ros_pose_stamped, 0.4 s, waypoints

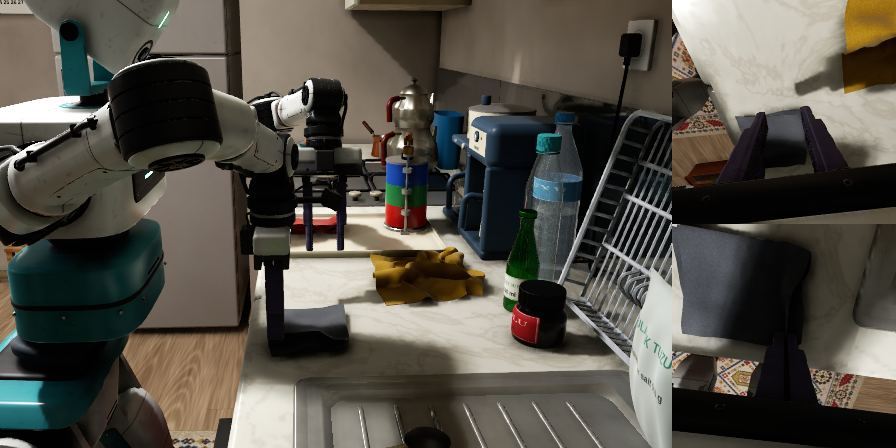R 345 -147 34, 0 0 -100, 0 -100 0, 2. L 424 43 102, 0 -31 -95, 100 0 0, 42. Base. Camera 389 -973 446, 5 96 -29, 100 -5 0
right_pose: {position: {x: 0.3449, y: -0.1470, z: 0.0341}, orientation: {x: 1.000, y: 0.001, z: 0.001, w: 0.000}}
right_gripper: {position: 0.0023}
left_pose: {position: {x: 0.4241, y: 0.0431, z: 0.1017}, orientation: {x: 0.697, y: 0.700, z: -0.110, w: 0.109}}
left_gripper: {position: 0.0417}
base: {forward: 0.0000, left: 0.0000, turn_left: 0.000}

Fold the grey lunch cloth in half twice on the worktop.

right_pose: {position: {x: 0.3456, y: -0.1540, z: 0.0350}, orientation: {x: 1.000, y: 0.001, z: 0.000, w: 0.000}}
right_gripper: {position: 0.0018}
left_pose: {position: {x: 0.4242, y: 0.0428, z: 0.1014}, orientation: {x: 0.697, y: 0.700, z: -0.110, w: 0.109}}
base: {forward: 0.0000, left: -0.0001, turn_left: 0.000}
